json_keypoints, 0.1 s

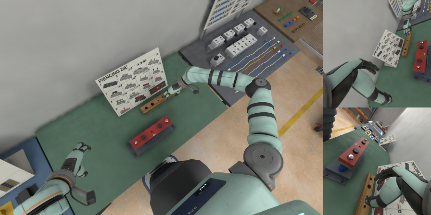R 478 -264 1036, 0 1 -100, 32 95 1, 45, tips 13 11 104, 20 69 105, 6 68 105. L 380 224 1291, 0 0 -100, -87 50 0, 66, tips 12 0 104, 20 -79 105, 5 -79 105. Base. Camera 244 64 1844, 24 -27 -93, -60 -80 8
{"right": {"points": [478.6, -265.2, 1156.3, 468.2, -295.1, 1036.1, 488.8, -233.1, 1036.6], "thumb": [12.9, 10.5, 104.0], "index": [20.1, 68.6, 105.4], "middle": [5.6, 68.3, 105.0]}, "left": {"points": [380.4, 223.2, 1410.5, 343.1, 245.0, 1290.6, 417.5, 202.1, 1290.5], "thumb": [12.5, 0.0, 104.1], "index": [19.9, -78.5, 105.5], "middle": [5.4, -78.5, 105.3]}, "base": [0.0, 0.0, 0.000]}

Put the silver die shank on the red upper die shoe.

{"right": {"points": [490.8, -300.2, 1150.1, 476.1, -328.6, 1029.9, 506.4, -270.2, 1030.3], "thumb": [13.1, 10.2, 104.1], "index": [20.1, 68.8, 105.4], "middle": [5.5, 68.5, 105.0]}, "left": {"points": [380.4, 223.2, 1410.3, 343.2, 244.8, 1290.4, 417.4, 202.1, 1290.2], "thumb": [12.4, 0.3, 104.1], "index": [19.9, -78.8, 105.4], "middle": [5.4, -79.1, 105.3]}}
